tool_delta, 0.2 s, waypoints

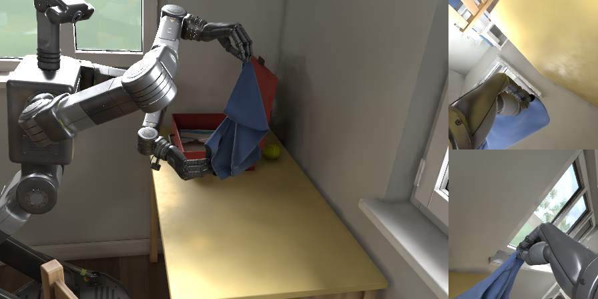R 84 285 1213, 66 74 -12, 73 -67 -13, 0, tips 14 39 125, 22 49 125, 3 49 126, -12 47 122, -28 48 110. L 6 655 1236, 99 0 13, -12 -34 93, 0, tips 15 -40 125, 24 -48 125, 5 -48 126, -13 -47 122, -28 -49 109. Base. Camera 818, 3 43 90, 100 -8 0

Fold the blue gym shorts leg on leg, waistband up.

R500500500t504530487i497484493m502492496r500500500l500500500 L502499479500500501500t503473488i495515493m500507496r500499500l500500500
